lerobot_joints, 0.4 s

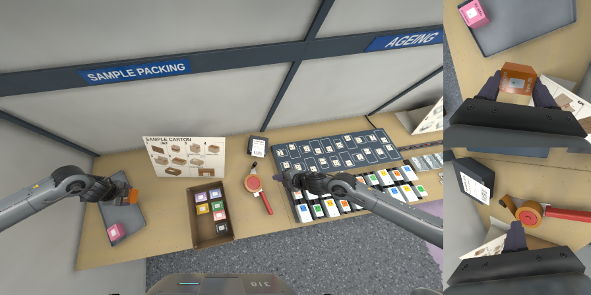R joints 37 75 -79 116 -28 -13 -6, 372 -276 983, 30 41 -86, -82 -34 -45, 0. L joints 72 85 -107 120 -62 -21 34, 279 441 1009, -2 7 -100, 100 6 -1, 63. Torso joints 623. Base. Head 0 67. Camera 218 0 1732, 39 0 -92, 0 -100 0
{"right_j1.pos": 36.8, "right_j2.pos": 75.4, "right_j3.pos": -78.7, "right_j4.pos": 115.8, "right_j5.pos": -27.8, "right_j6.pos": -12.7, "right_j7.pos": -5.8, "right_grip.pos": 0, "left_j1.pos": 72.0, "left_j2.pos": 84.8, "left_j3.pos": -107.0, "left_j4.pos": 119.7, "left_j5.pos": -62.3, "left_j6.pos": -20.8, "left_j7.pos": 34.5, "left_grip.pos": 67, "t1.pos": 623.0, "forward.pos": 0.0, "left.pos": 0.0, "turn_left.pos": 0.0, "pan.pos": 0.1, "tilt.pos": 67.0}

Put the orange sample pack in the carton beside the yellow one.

{"right_j1.pos": 36.8, "right_j2.pos": 75.4, "right_j3.pos": -78.8, "right_j4.pos": 115.7, "right_j5.pos": -27.8, "right_j6.pos": -12.6, "right_j7.pos": -5.8, "right_grip.pos": 0, "left_j1.pos": 80.7, "left_j2.pos": 71.5, "left_j3.pos": -106.6, "left_j4.pos": 129.0, "left_j5.pos": -73.9, "left_j6.pos": -20.1, "left_j7.pos": 32.6, "left_grip.pos": 60, "t1.pos": 623.3, "forward.pos": -0.1, "left.pos": -0.1, "turn_left.pos": 0.0, "pan.pos": 0.0, "tilt.pos": 67.0}
